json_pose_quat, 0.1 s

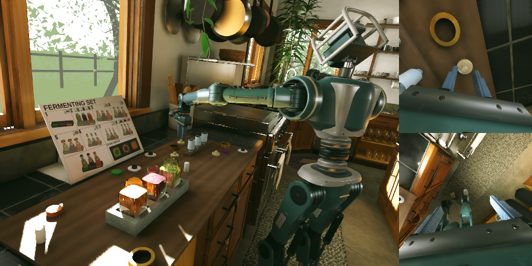R 364 -202 254, 0 0 -100, 0 -100 0, 110. L 543 497 57, 0 0 -100, 99 14 0, 36. Base. Camera -686 1010 476, 86 -43 -28, -42 -90 11
{"right": {"position": [0.364, -0.202, 0.254], "rotation": [0.000, -1.000, 0.001, 0.000], "gripper": 0.110}, "left": {"position": [0.543, 0.497, 0.057], "rotation": [0.000, 0.655, 0.755, 0.002], "gripper": 0.036}, "base": [0.000, 0.000, 0.000]}

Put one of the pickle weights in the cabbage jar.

{"left": {"position": [0.541, 0.497, 0.042], "rotation": [-0.004, 0.655, 0.755, 0.003]}}
